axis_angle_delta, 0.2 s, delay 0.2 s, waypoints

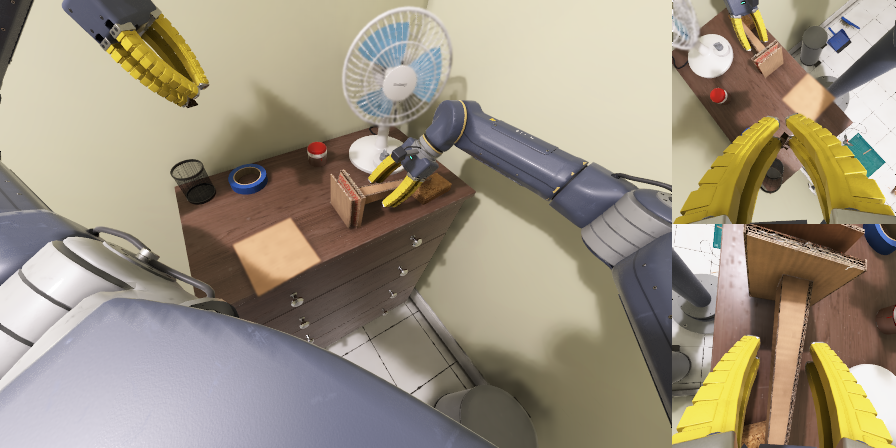R 578 167 44, -31 46 -83, 60 77 21, 61. L 350 456 333, 19 -47 -86, -93 -38 0, 7. Camera 86 37 528, 54 30 -78, 48 -87 0

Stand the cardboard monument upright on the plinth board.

right position: 0.0 0.0 0.0; rotation: -0.38 0.50 -0.78 0.7; gripper: 2.5
left gripper: 0.7
